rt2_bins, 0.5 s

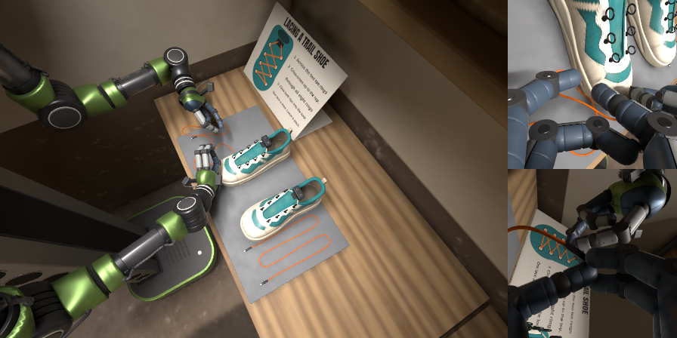R 412 29 145, 48 87 12, -35 7 93, 0, tips 0 -5 128, 12 4 131, -12 3 130. L 456 88 137, 28 -68 -67, -50 -70 51, 0, tips 0 8 145, 12 -18 147, -12 21 97. Base. Camera 356 -367 800, 19 36 -91, 88 -47 0

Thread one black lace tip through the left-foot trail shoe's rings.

0 150 131 125 173 170 101 255 128 128 128 128 128 128 128 128 128 129 125 127 127 130 126 255 128 128 128 128 128 128 128 128 128 128 128 128
